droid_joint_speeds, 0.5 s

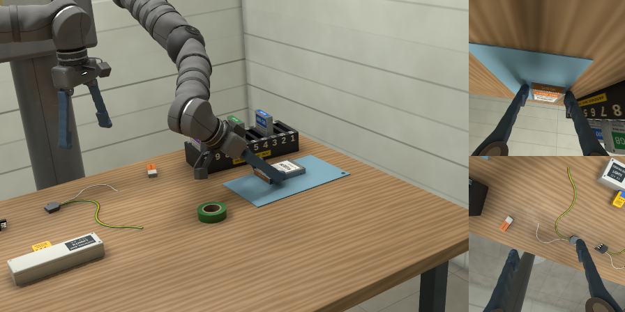R joints 89 17 -94 96 121 -104 76, 492 0 151, 0 0 -100, 59 -81 0, 124. L joints 62 16 -69 46 68 -129 -15, 656 364 25, -2 72 -69, -100 -3 0, 79. Camera 1826 -274 629, -83 40 -39, 46 89 -7

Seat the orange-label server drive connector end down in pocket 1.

[0.00, 0.00, 0.00, 0.00, 0.00, 0.00, 0.00, 0.00, 0.00, 0.00, 0.00, -0.01, 0.00, 0.00, 0.00, 0.57]
